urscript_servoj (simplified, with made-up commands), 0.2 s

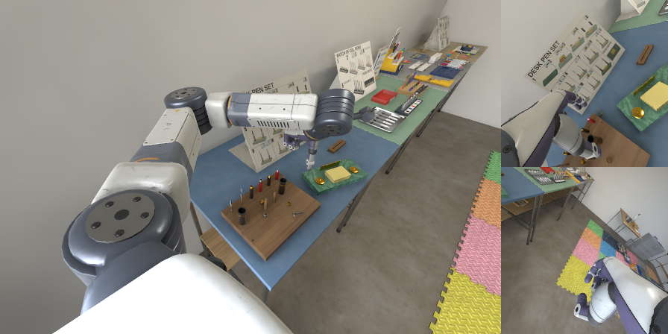R joints 136 76 -126 129 75 -68 56, 470 -300 1012, 0 1 -100, 100 1 0, 11, tips 18 28 107, 18 66 108, 6 43 74, -10 40 66, -21 39 59. L joints 83 57 -77 115 55 -116 114, 513 329 957, 0 0 -100, -41 -91 0, 81, tips 15 2 125, 24 -93 126, 6 -95 126, -10 -41 66, -21 -39 59. Torso joints 632. Head 51 43. Camera 102 64 1348, 46 56 -69, 78 -63 0
right: servoj([2.3821, 1.3236, -2.1916, 2.2593, 1.3041, -1.1882, 0.9724])
right: rq_move(225)
right: set_thumb([0.018, 0.028, 0.107])
right: set_index([0.018, 0.066, 0.108])
right: set_middle([0.006, 0.043, 0.074])
right: set_ring([-0.010, 0.040, 0.066])
right: set_little([-0.021, 0.039, 0.059])
left: servoj([1.4421, 0.9931, -1.3500, 2.0153, 0.9633, -2.0197, 1.9859])
left: rq_move(40)
left: set_thumb([0.015, 0.002, 0.125])
left: set_index([0.024, -0.093, 0.126])
left: set_middle([0.006, -0.095, 0.126])
left: set_ring([-0.010, -0.041, 0.066])
left: set_little([-0.021, -0.039, 0.059])
set_torso([0.632])
set_head([0.8877, 0.7558])

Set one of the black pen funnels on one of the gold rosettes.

right: servoj([2.3824, 1.3232, -2.1913, 2.2585, 1.3049, -1.1885, 0.9718])
right: rq_move(224)
right: set_ring([-0.010, 0.041, 0.066])
left: servoj([1.4288, 1.0216, -1.4274, 2.0548, 0.9792, -2.0160, 2.1393])
left: rq_move(83)
left: set_thumb([0.015, -0.007, 0.125])
left: set_index([0.024, -0.084, 0.126])
left: set_middle([0.006, -0.085, 0.126])
left: set_ring([-0.010, -0.041, 0.065])
